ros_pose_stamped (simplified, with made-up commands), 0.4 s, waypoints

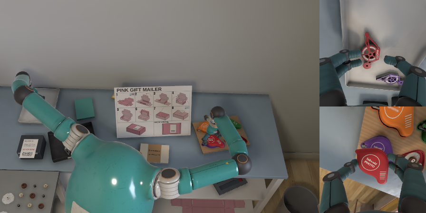R 522 -278 82, 1 -2 -100, 89 -46 2, 66, tips 0 -42 145, 12 40 147, -12 43 146. L 271 756 21, 1 -1 -100, 57 -82 1, 46, tips 0 32 129, 12 -31 131, -12 -31 131. Base. Camera -522 -461 1652, 55 27 -79, 47 -88 3
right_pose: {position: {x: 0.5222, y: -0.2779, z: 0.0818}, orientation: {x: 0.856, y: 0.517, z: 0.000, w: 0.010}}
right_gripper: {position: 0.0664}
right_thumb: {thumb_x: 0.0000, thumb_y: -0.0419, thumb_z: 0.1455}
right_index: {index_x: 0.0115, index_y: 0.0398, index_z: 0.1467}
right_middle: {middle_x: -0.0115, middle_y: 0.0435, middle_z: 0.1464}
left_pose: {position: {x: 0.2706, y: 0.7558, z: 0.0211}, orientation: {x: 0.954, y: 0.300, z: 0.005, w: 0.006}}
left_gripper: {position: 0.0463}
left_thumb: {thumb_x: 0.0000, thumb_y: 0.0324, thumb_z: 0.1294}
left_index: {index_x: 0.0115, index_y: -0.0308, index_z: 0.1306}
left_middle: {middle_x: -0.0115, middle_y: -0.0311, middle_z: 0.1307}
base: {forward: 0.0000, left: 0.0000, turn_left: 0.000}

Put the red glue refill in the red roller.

right_pose: {position: {x: 0.5223, y: -0.2778, z: 0.0819}, orientation: {x: 0.856, y: 0.517, z: 0.000, w: 0.010}}
right_gripper: {position: 0.0512}
right_thumb: {thumb_x: 0.0000, thumb_y: -0.0297, thumb_z: 0.1444}
right_index: {index_x: 0.0115, index_y: 0.0299, index_z: 0.1457}
right_middle: {middle_x: -0.0115, middle_y: 0.0345, middle_z: 0.1456}
left_pose: {position: {x: 0.2681, y: 0.7600, z: 0.0208}, orientation: {x: 0.954, y: 0.301, z: 0.004, w: 0.006}}
left_gripper: {position: 0.0464}
left_thumb: {thumb_x: 0.0000, thumb_y: 0.0329, thumb_z: 0.1296}
left_index: {index_x: 0.0115, index_y: -0.0317, index_z: 0.1308}
left_middle: {middle_x: -0.0115, middle_y: -0.0310, middle_z: 0.1309}
base: {forward: 0.0001, left: -0.0001, turn_left: 0.000}
